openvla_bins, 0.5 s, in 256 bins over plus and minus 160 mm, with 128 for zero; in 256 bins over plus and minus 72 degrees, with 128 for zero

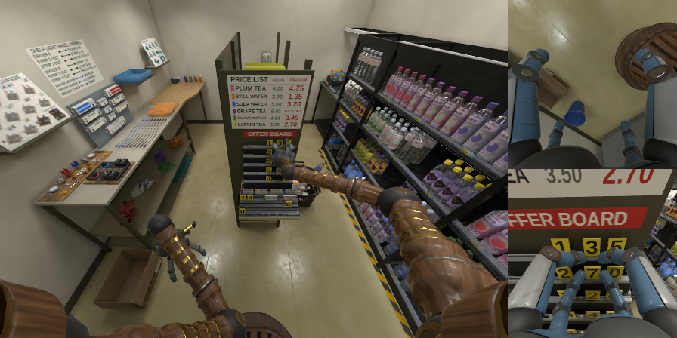R 167 -122 1065, -1 -48 88, 70 63 35, 40, tips 0 -29 178, 28 0 177, 3 30 177, -30 -3 177. L -356 416 835, 0 73 68, 100 0 0, 195, tips 0 110 179, 110 0 179, 0 -110 179, -110 0 179. Base. Head 0 43. Camera 973, 0 -73 -68

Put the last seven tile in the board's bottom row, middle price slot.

93 174 115 125 128 127 69 128 125 128 130 128 128 126 131 129 125 129 129 128 128 128 128 128 128 255 128 128 128 128 128 128 128 128 128 128 128 128 128 128 128 128 128
